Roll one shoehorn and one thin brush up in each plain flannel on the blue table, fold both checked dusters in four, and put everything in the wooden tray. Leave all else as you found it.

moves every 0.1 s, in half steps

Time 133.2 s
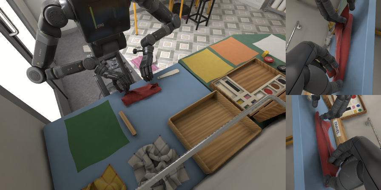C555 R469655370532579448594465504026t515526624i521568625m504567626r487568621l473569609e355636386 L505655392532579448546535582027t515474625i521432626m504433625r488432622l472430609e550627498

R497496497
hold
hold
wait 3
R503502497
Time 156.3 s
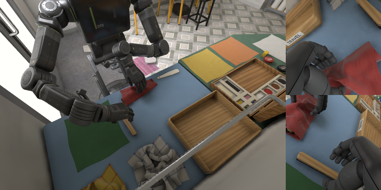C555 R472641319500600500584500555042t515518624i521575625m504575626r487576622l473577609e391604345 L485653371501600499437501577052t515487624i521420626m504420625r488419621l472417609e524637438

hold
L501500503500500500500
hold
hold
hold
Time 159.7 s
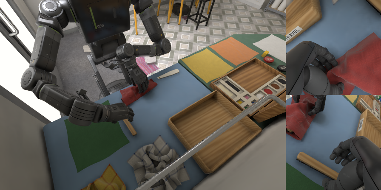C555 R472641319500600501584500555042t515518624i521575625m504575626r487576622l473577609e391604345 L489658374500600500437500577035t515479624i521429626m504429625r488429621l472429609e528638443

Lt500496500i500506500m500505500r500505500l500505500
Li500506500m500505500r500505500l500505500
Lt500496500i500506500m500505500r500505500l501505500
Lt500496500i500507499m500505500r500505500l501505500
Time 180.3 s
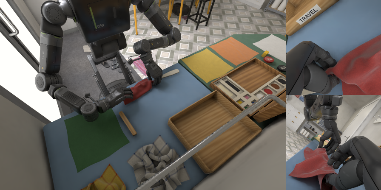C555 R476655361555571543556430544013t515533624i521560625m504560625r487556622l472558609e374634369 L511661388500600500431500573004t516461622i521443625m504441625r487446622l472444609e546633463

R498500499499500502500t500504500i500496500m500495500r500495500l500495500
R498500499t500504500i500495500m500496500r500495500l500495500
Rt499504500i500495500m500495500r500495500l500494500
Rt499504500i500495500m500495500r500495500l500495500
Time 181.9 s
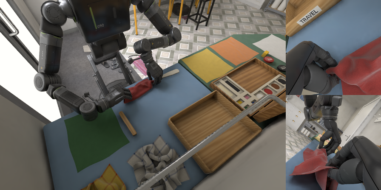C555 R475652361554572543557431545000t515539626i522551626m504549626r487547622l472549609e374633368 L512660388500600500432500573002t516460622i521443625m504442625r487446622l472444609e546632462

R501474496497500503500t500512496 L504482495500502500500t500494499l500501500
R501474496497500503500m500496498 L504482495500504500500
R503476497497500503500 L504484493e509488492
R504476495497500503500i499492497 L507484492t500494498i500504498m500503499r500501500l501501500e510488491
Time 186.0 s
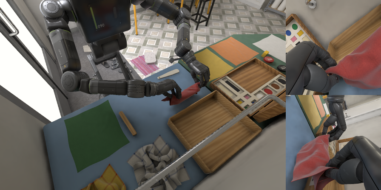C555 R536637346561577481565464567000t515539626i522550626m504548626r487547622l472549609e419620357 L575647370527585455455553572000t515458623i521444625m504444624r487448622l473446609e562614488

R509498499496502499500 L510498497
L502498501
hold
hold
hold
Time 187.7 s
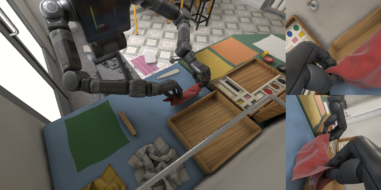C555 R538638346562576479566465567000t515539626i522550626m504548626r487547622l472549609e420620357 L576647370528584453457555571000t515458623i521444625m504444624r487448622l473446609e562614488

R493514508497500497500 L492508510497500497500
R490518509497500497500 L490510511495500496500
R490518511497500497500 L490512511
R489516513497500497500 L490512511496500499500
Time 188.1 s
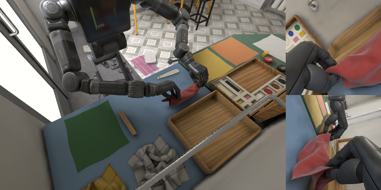C555 R536642348563575478565465568000t515539626i522550626m504548626r487547622l472549609e418623359 L575650371530582451458557570000t515458623i521444625m504444624r487448622l473446609e561615490

R491516514494500498500 L491510514496500499500
R490516516 L491510514497500497500
R490514516497500497500 L491510514497500497500
R488516517497500497500 L489510513496500499500
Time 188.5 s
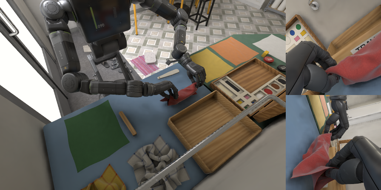C555 R535645351564573476565466568000t515539626i522550626m504548626r487547622l472549609e415626360 L573652374531580449458559569000t515458623i521444625m504444624r487448622l473446609e559617493

R488512515 L489508513496500499500
R489510513498500499500 L491506514
R490508511498500499500 L492504510499500497500
R493506508 L496502507
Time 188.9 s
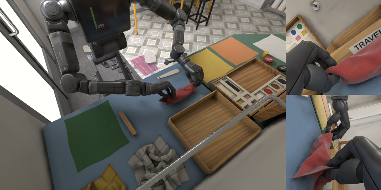C555 R533648353565572474564467569000t515539626i522550626m504548626r487547622l472549609e413628362 L572654376532579448459561568000t515458623i521444625m504444624r487448622l473446609e558619496

L495500502498500499500
R497498503
L497498501
hold
hold
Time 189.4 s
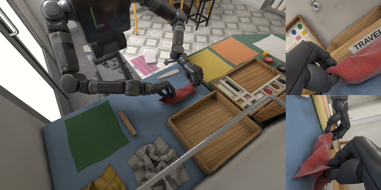C555 R533649354565572474564467569000t515539626i522550626m504548626r487547622l472549609e412628362 L571655377532579447459562567000t515458623i521444625m504444624r487448622l473446609e557619496

hold
hold
R496496499
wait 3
R494500504501498498500 L497500501
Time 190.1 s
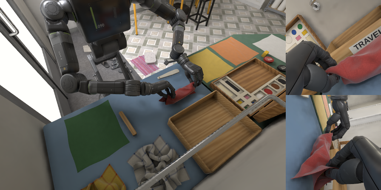C555 R533649354565572474564467569000t515539626i522550626m504548626r487547622l472549609e412628362 L571655377532579447459562567000t515458623i521444625m504444624r487448622l473446609e557619496

R490502509 L497502503
R489506513504498499500 L497502503
R489508513507498498500 L496502505
R490510511509496499500 L494504504
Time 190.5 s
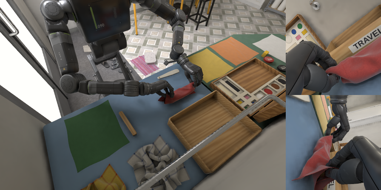C555 R531650356566572478563464569000t515539626i522550626m504548626r487547622l472549609e410630363 L571655377532579447459562567000t515458623i521444625m504444624r487448622l473446609e557619496

R490512511509496499500 L494506504
R490512509511496499500 L494506504
R491514508515496501500 L496506505
R494514506515494499500 L496504505
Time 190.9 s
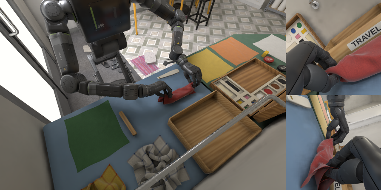C555 R530653358566573485561458568000t515539626i522550626m504548626r487547622l472549609e410632364 L570657378532579447459562567000t515458623i521444625m504444624r487448622l473446609e556620497

R494514506513494498500 L497504503
R494512504511496499500
R497508501508498501500 L497500501
hold
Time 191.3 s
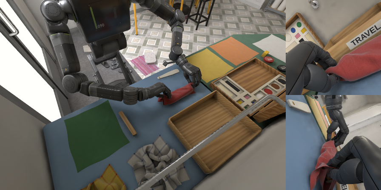C555 R529656359567574493558453566000t515539626i522550626m504548626r487547622l472549609e411633366 L570658378532579447459562567000t515458623i521444625m504444624r487448622l473446609e556621497

R498500499503500499500
L497498501
hold
Li500505499
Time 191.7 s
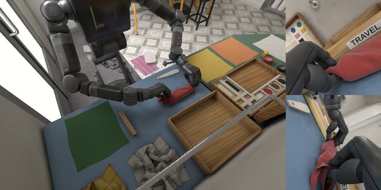C555 R529656359567574495558452565000t515539626i522550626m504548626r487547622l472549609e411634367 L570658379532579447459562567000t515458623i521444625m504444624r487448622l473446609e556621498

R499498502t501516494i499493497m500497497r500501500l500501500 Lt501496499i500503499m500501500r500498500l499499500
R501498504t501505497i499503500m500506499r500508500l499505500 Lt500505500i500497500m500496500r500492501l499492501
R502496505t500493498i499513500m500515500r500516500l498515501 L497496501t500514502i500489501m500489501r500489500l499485500
R502494505t500489499i499512500m500517500r500518500l499516500 Lt500517502i500487501m500488501r500486500l500487500
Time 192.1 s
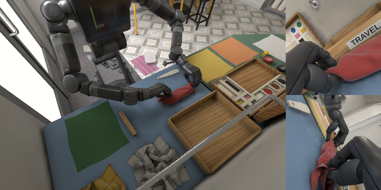C555 R529656360567574495558452565000t515538624i521553626m504553625r487554622l472555610e411634367 L570658379532579447459562567008t515463623i521441625m504440625r487442622l472439610e556621498

R502492505500500500500t501487500i500516499m500514500r500512500 L498494499r500489500
R502492505t500492500i500509499r500507500l501506499 L498494499r500492500l501494500
R502494505t500497500i500505500m500502500l501504500
R502494505l501503500 L497494501
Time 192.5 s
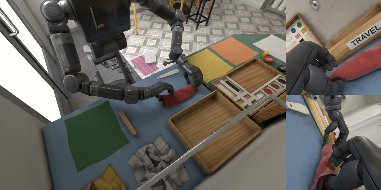C555 R530655361567574495558452565025t515527624i521567625m504567625r487567622l472567609e412633367 L570658379532579447459562567030t515476625i521431626m504431626r487430622l472429609e556620498

hold
R499496502
hold
hold
R491496497 L505496504
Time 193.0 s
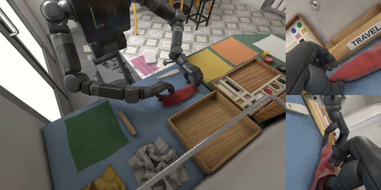C555 R531655361567574495558452565025t515527624i521567625m504567625r487568622l473569609e412633367 L570657379532579447459562567030t515476625i521431626m504431626r487430622l473428609e556620498

R484494492 L512496508
R475492487 L517492512
R471492486e477494488 L519490513
R471490486 L517486512
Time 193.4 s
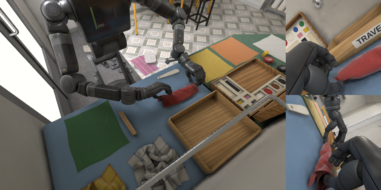C555 R526654358567574495558452565025t515527624i521567625m504567625r487568622l473569609e408633365 L574656381532579447459562567030t515476625i521431626m504431626r487430622l473428609e557618500

R472488484 L515486512
R473484486 L509484510502500501500
R472482488 L508482509504500501500
R472482488 L505478510505500504500
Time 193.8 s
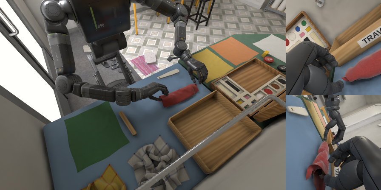C555 R521651356567574495558452566025t515527624i521567625m504567625r487568622l473569609e404632363 L577653383531580449458560568030t515476625i521431626m504431626r487430622l473428609e559614502

R472482488502500501500 L502476513507500504500
R474480491507500504500 L499474515511500506500
R474478491511500506500 L499472515513500506500
R476478490511500506500 L498470512513500506500
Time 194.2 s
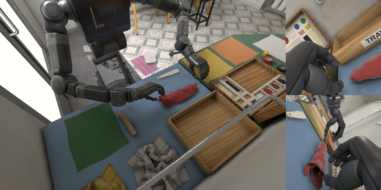C555 R516647353565576498560450563025t515527624i521567625m504567625r487568622l473569609e400630361 L577648386527585455456553572030t515476625i521431626m504431626r487430622l473428609e562607503

R480480491511500506500 L496472511511500506500
R485484495511500506500 L494476511509500505500
R489488496509500505500 L493484508507500504500
L496490505
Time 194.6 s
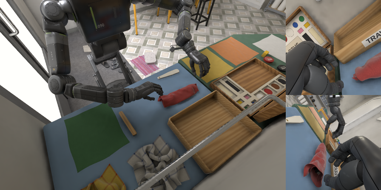C555 R513644352562579503562449560025t515527624i521567625m504567625r487568622l473569609e398628359 L576645388524588460454547575030t515476625i521431626m504431626r487430622l473428609e564601504

R496496499
hold
hold
R480490489501502509500t500495500i500505500m500506500r500505500l500506500 L483496507508500503500t500504500i500496500m500495500r500496500l500496500
R466484476502504518500t500492500i500508500m500508500r500508500l500508500 L467496516513500506500t500510500i500490500m500490500r500490500l500490500
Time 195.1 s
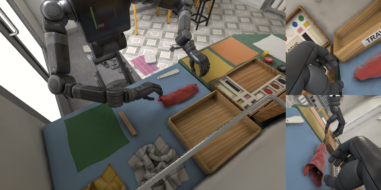C555 R512644352560580503563450559027t515526624i521568626m504567625r487568622l473570609e397627358 L575645389523589461454545576032t515476625i521430626m504430626r487429622l473427609e565600504

R452478462502506526500r500507500 L453494526518500510500t500511500i500489500m500489500r500489500l500489500
R443482455502506532500 L442496533523500514500e508478503
R439484450501506534500 L440496534523500512500e508480496
R440490448501504534500 L440498534523500512500
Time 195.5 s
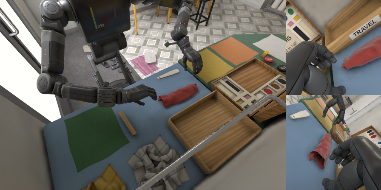C555 R500641342542591502575464556041t515519624i521575626m504574625r487575622l473577609e393618352 L564644395516595474450530581053t515487625i521419626m504419626r487419622l472417610e566597504

R442492448500502532500 L440500532521500512500
R443498451500502532500e493454477 L441504530521500513500
R445508451500500532500 L442510529520500511500
R445516450498500529500 L442518529518500510500
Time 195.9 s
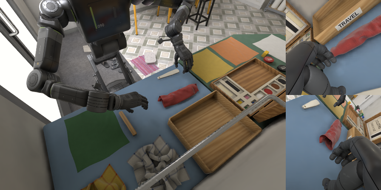C555 R488641332520598501582483555041t515519624i521575626m504575625r487575622l473577609e392609347 L552646402507599489448513585053t515487625i521419626m504419626r487418622l472416609e566597502

R451522452499500527500 L447524526516500510500
R455524457498500525500 L452526524514500509500
R467522467498500518500 L462522519511500506500
R474516476498500512500 L472516514507500504500
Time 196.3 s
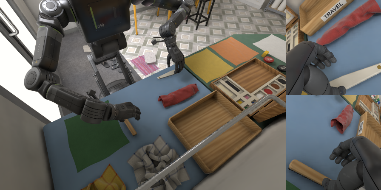C555 R479647322503600500584497555041t515519624i521575626m504575625r487575622l473577609e393606345 L542651407501600498448502585053t515487625i521419626m504419626r487418622l472416609e566601500

R487508489500500506500 L485506507
hold
L497498501
hold
hold
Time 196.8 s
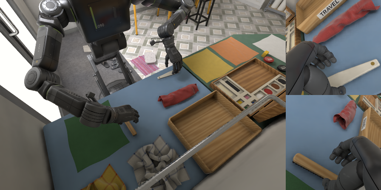C555 R477648321500600500584500555041t515519624i521575626m504575625r487575622l473577609e394605345 L540652408500600500448500585053t515487625i521419626m504419626r487418622l472416609e565602499

hold
R497506501 L500506500500502500500
R497516501 L500514500500504500500
R499526502500498500500 L497522501500506500500
R499530502 L497526501500506500500
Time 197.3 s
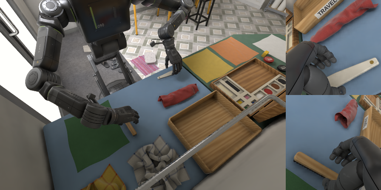C555 R477650321500600500584500555041t515519624i521575626m504575625r487575622l473577609e394606346 L540655408500600500449500586053t515487625i521419626m504419626r487418622l472416609e565603500

R499530502 L497526501500506500500
R498526499500498500500 L499522502500506500500
R498520499 L500516500
R499514502 L500512500500504500500
